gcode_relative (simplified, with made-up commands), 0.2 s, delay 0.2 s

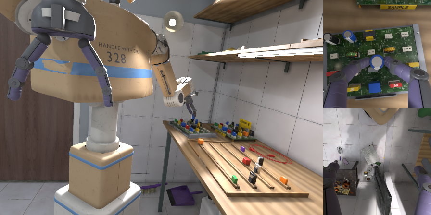R 241 -341 1140, 0 0 -100, 77 64 0, 126, tips 0 -74 146, 0 74 147. L 101 729 920, 34 39 -86, 76 -65 0, 19, tips 0 18 146, 0 -18 146. Base. Camera 546 -554 1204, -47 86 -19, 86 49 11

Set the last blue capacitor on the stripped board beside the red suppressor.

T1 G91 G1 X-0.2 Y0.6 Z0.2
T2 G91 G1 X-32.4 Y24.3 Z-2.9 A0.3 B-0.2 C0.9 S4.3
